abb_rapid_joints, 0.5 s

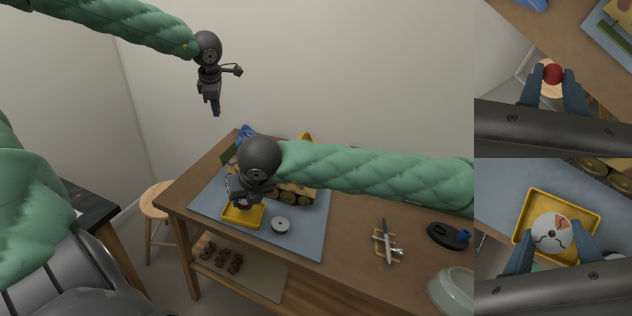R joints 88 3 -87 121 -110 83 65, 462 295 68, 22 30 -93, 81 -59 0, 46. L joints -1 128 -2 121 -77 58 158, 628 545 222, 30 17 -94, -76 -55 -34, 25. Torso joints 482. Camera 129 61 481, 65 51 -56, 62 -79 0
T_ROB_R: MoveAbsJ [88.5,2.5,-87.4,120.8,-110.4,83.4,65.2], vmax, fine, tool0;
T_ROB_R: g_MoveTo 46.2;
T_ROB_L: MoveAbsJ [-0.8,127.9,-2.4,120.8,-76.6,58.1,158.4], vmax, fine, tool0;
T_ROB_L: g_MoveTo 24.7;
Set_torso [482.4];

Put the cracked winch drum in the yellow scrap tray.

T_ROB_R: MoveAbsJ [86.7,2.4,-90.4,120.6,-113.5,81.7,65.8], vmax, fine, tool0;
T_ROB_R: g_MoveTo 61.2;
T_ROB_L: MoveAbsJ [-0.8,127.9,-2.4,120.9,-76.7,58.0,158.5], vmax, fine, tool0;
T_ROB_L: g_MoveTo 0.0;
Set_torso [483.4];
